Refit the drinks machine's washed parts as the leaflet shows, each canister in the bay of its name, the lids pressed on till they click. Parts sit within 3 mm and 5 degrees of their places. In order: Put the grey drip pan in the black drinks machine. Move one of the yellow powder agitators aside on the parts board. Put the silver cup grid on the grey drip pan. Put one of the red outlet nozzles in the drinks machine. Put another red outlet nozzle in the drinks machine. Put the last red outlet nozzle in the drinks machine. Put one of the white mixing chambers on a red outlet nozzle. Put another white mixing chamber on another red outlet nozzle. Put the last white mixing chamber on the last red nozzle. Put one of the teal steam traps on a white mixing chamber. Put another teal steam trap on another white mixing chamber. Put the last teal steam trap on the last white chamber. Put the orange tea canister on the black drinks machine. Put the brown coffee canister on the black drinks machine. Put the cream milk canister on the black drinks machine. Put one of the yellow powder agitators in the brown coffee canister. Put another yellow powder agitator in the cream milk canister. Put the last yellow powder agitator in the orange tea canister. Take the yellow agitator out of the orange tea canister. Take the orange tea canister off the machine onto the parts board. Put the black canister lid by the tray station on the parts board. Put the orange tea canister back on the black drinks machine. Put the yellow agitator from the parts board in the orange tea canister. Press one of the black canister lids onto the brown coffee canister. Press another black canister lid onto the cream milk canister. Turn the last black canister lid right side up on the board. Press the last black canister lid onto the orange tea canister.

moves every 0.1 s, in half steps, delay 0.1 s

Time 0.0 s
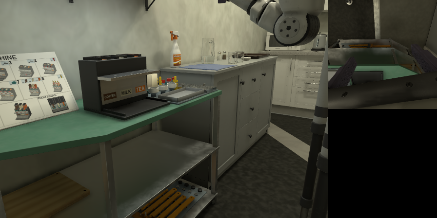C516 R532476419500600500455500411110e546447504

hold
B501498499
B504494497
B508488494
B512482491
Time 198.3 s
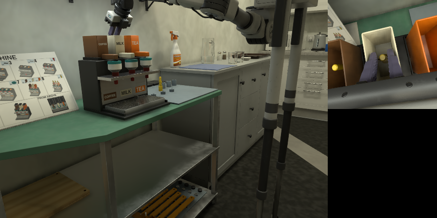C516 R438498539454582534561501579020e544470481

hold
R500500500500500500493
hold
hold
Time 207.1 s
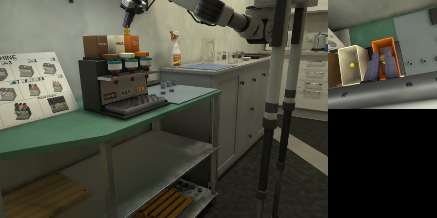C516 R452483557455583534561500579011e539475484

R501534502
R501538502498500501500
R501540502
R500542500
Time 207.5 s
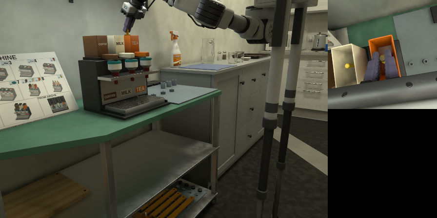C516 R453489558455583534561501579011e539478483

R502540499
R500534500
R501520502
hold
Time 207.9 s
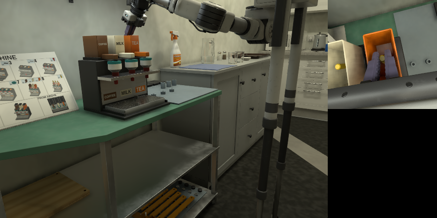C516 R453498558455583533561501579011e540482481

hold
R500502500500500500510
R500502500500500500505
hold
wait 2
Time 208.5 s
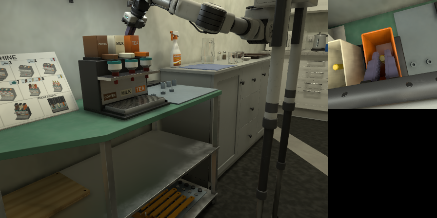C516 R453498558454582533561502579017e540483481

R500500500500500500497
hold
hold
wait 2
R500470500
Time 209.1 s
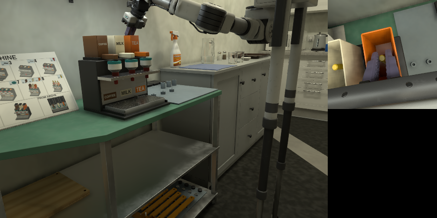C516 R453498558454583533561502579014e540483481

R501444506503500501503
R513440532508500509500
R524458562515500519540
R533478584521500525540
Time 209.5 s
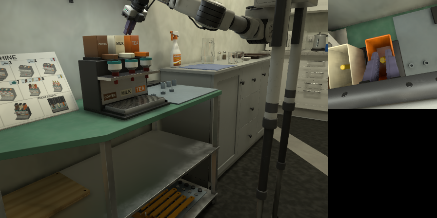C516 R454489562451579536561502579023e540479481

R537492594522500527540
R539504598521500525540
R538514600520500523527
R534530598514500517500
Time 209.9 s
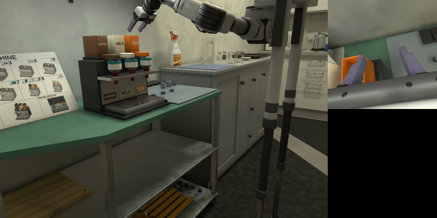C516 R461487579439565545560501580073e540483481

R529544594508500509500
R525556589501502502500
R521564587497502495500
R517572580492500491500
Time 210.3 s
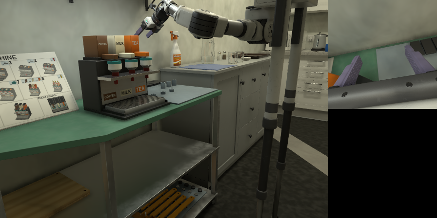C516 R467496599434557549561501580086e534487488

R514578575490500487500
R513582573488500484500
R512584571488500482500
R512584571486500483500
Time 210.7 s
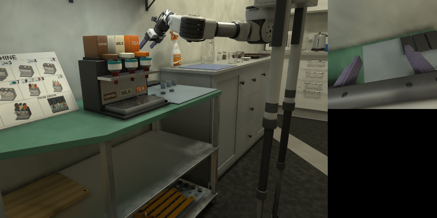C516 R470512615440565546561501580086e525490502

R512582571487500485500
R512576576491500489500
R512572578493498492500
R506570581
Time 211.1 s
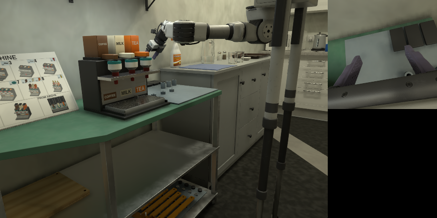C516 R472529631447575540561500580086e519493520

R499568585500500500500
R496566587
R496564587
R495564585
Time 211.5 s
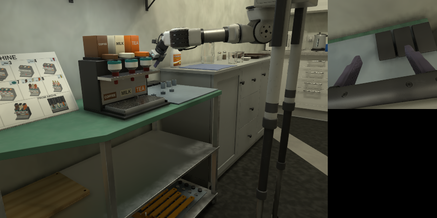C516 R472545651448577538560501580086e517502542

R494562584502502499500
R493554570
R494540551
R497520527
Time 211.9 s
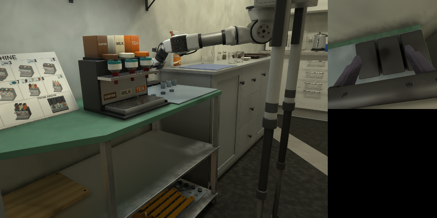C516 R471557667449577539561500579086e519507557

hold
R498498501
hold
R500504500
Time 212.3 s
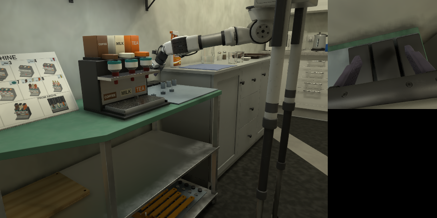C516 R470559669449577539561500579086e520508558

R500524500
R497544499
R497546499
R497534499500500500524
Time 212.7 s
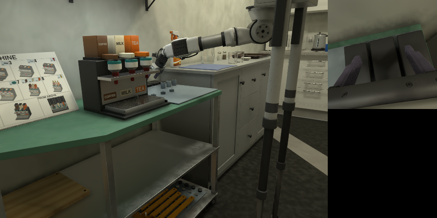C516 R470565669449577539561500579086e520510559

R500516500
hold
hold
hold
